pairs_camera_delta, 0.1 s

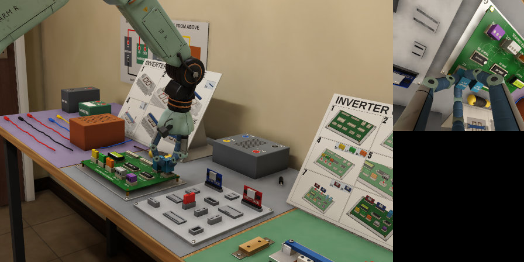R -69 80 1108, -16 92 36, -66 -37 65, 17, tips 0 -6 145, 19 10 145, -19 10 145. Base. Camera 451, 5 -96 -28

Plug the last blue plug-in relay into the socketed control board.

position x=-1 y=+3 z=+1 grip=-15 thumb thumb_x=+0 thumb_y=+10 thumb_z=-6 index index_x=-18 index_y=-10 index_z=-9 middle middle_x=+19 middle_y=-8 middle_z=-10 | base forward=+0 left=+0 turn_left=+0.0
